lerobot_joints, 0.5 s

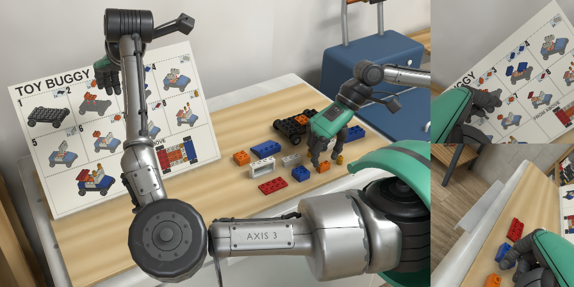R joints 67 38 -66 106 88 -67 -33, 431 -5 49, 1 1 -100, -3 100 1, 25, tips 15 19 124, 15 74 125, 6 43 74, -10 40 66, -22 39 59. L joints 87 71 -49 93 76 -86 17, 541 407 284, 0 0 -100, -100 0 0, 96, tips 15 12 123, 21 -106 124, 4 -106 125, -13 -107 122, -28 -104 102. Torso joints 243. Base. Camera -209 610 759, 71 -36 -61, -47 -88 -3
{"right_j1.pos": 67.2, "right_j2.pos": 38.4, "right_j3.pos": -66.2, "right_j4.pos": 105.9, "right_j5.pos": 88.3, "right_j6.pos": -67.4, "right_j7.pos": -33.5, "right_grip.pos": 26, "right_thumb_x.pos": 15.1, "right_thumb_y.pos": 19.2, "right_thumb_z.pos": 124.4, "right_index_x.pos": 15.3, "right_index_y.pos": 74.4, "right_index_z.pos": 125.2, "right_middle_x.pos": 6.2, "right_middle_y.pos": 43.3, "right_middle_z.pos": 73.7, "right_ring_x.pos": -9.5, "right_ring_y.pos": 40.2, "right_ring_z.pos": 65.7, "right_little_x.pos": -21.5, "right_little_y.pos": 39.3, "right_little_z.pos": 59.4, "left_j1.pos": 87.0, "left_j2.pos": 71.3, "left_j3.pos": -49.1, "left_j4.pos": 93.0, "left_j5.pos": 76.3, "left_j6.pos": -86.1, "left_j7.pos": 17.0, "left_grip.pos": 100, "left_thumb_x.pos": 15.1, "left_thumb_y.pos": 12.0, "left_thumb_z.pos": 123.1, "left_index_x.pos": 21.1, "left_index_y.pos": -105.7, "left_index_z.pos": 124.2, "left_middle_x.pos": 4.0, "left_middle_y.pos": -106.2, "left_middle_z.pos": 125.3, "left_ring_x.pos": -12.5, "left_ring_y.pos": -106.9, "left_ring_z.pos": 121.5, "left_little_x.pos": -28.1, "left_little_y.pos": -104.4, "left_little_z.pos": 102.2, "t1.pos": 242.6, "forward.pos": 0.0, "left.pos": 0.0, "turn_left.pos": 0.0}

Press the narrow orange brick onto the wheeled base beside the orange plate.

{"right_j1.pos": 66.8, "right_j2.pos": 38.5, "right_j3.pos": -67.8, "right_j4.pos": 105.0, "right_j5.pos": 88.2, "right_j6.pos": -65.8, "right_j7.pos": -35.2, "right_grip.pos": 26, "right_thumb_x.pos": 15.2, "right_thumb_y.pos": 20.5, "right_thumb_z.pos": 124.4, "right_index_x.pos": 15.3, "right_index_y.pos": 73.4, "right_index_z.pos": 125.2, "right_middle_x.pos": 6.2, "right_middle_y.pos": 43.9, "right_middle_z.pos": 73.1, "right_ring_x.pos": -9.5, "right_ring_y.pos": 40.2, "right_ring_z.pos": 65.7, "right_little_x.pos": -21.4, "right_little_y.pos": 39.3, "right_little_z.pos": 59.5, "left_j1.pos": 87.1, "left_j2.pos": 71.3, "left_j3.pos": -49.0, "left_j4.pos": 93.0, "left_j5.pos": 76.3, "left_j6.pos": -86.1, "left_j7.pos": 17.0, "left_grip.pos": 100, "left_thumb_x.pos": 15.1, "left_thumb_y.pos": 12.0, "left_thumb_z.pos": 123.1, "left_index_x.pos": 21.1, "left_index_y.pos": -105.7, "left_index_z.pos": 124.2, "left_middle_x.pos": 4.0, "left_middle_y.pos": -106.2, "left_middle_z.pos": 125.3, "left_ring_x.pos": -12.5, "left_ring_y.pos": -106.9, "left_ring_z.pos": 121.5, "left_little_x.pos": -28.1, "left_little_y.pos": -104.4, "left_little_z.pos": 102.2, "t1.pos": 242.3, "forward.pos": 0.1, "left.pos": 0.0, "turn_left.pos": 0.0}
